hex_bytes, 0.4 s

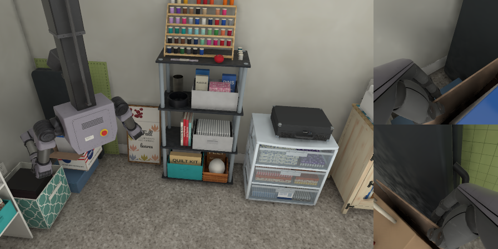R -759 1229 1839, -57 74 -36, -25 26 93, 2, tips 15 40 123, 21 58 125, 5 56 125, -11 50 121, -29 52 109. L -1016 1240 1640, 48 78 41, 85 -29 -44, 0, tips 15 -40 124, 21 -55 125, 5 -52 125, -11 -48 121, -29 -50 110. Base. Camera 1679, 1 55 83, 100 -1 0

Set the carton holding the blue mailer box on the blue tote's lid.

8E085294B7C67EC80CFFF8008008008008008008008008008008008008008008007306C1799800800800FFF7F180C80A8008008008007F3803800800800800800800800800800
